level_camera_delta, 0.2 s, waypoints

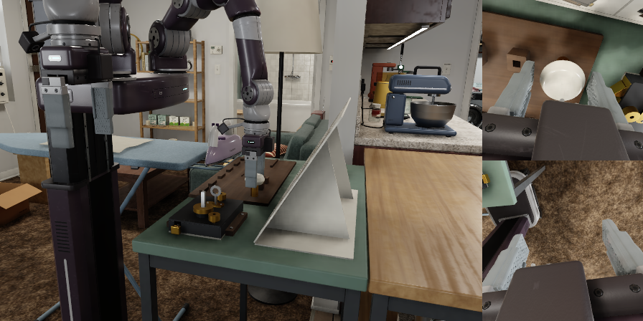R -233 104 565, 1 100 1, -20 1 -98, 94. L 41 295 962, 0 100 0, -29 0 -96, 68. Base. Camera 352, 0 25 97, 100 -1 0

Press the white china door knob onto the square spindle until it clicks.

R499500500499500501500 L500500500500499500460 B501500499
